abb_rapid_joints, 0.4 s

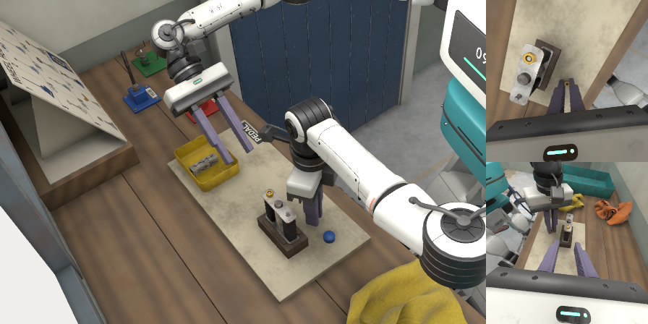R joints 95 30 -101 47 -29 90 -94, 555 -123 154, -25 75 -62, 95 33 0, 36. L joints 89 11 -91 88 -91 89 38, 446 -11 37, 0 0 -100, -64 -77 0, 11. Torso joints 302. Camera 635 570 876, -8 -67 -73, -95 27 -14
T_ROB_R: MoveAbsJ [95.1,30.2,-101.1,47.1,-29.0,90.1,-94.4], vmax, fine, tool0;
T_ROB_R: g_MoveTo 36.1;
T_ROB_L: MoveAbsJ [89.0,10.5,-90.8,87.6,-91.2,88.7,37.5], vmax, fine, tool0;
T_ROB_L: g_MoveTo 11.0;
Set_torso [302.2];

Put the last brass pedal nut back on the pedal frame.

T_ROB_L: MoveAbsJ [94.1,10.1,-87.3,85.5,-86.4,93.9,69.6], vmax, fine, tool0;
T_ROB_L: g_MoveTo 0.0;
